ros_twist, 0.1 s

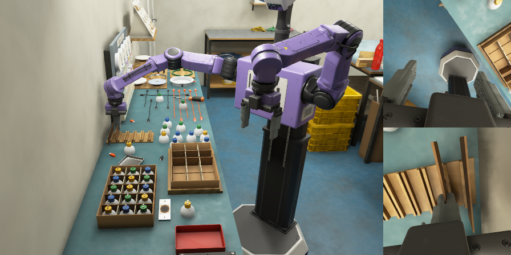R 544 -554 68, 0 0 -100, 75 -66 0, 2. L 536 242 338, 0 0 -100, 0 -100 0, 94. Base. Camera 1312 730 778, -63 -64 -44, -71 70 1

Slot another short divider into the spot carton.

right_twist: {linear: {x: -0.012, y: 0.145, z: 0.078}, angular: {x: -0.01, y: 0.07, z: 0.44}}
right_gripper: {position: 0.000}
left_twist: {linear: {x: 0.000, y: 0.000, z: 0.000}, angular: {x: 0.00, y: 0.00, z: 0.00}}
left_gripper: {position: 0.094}
cmd_vel: {linear: {x: 0.000, y: 0.000}, angular: {z: 0.00}}
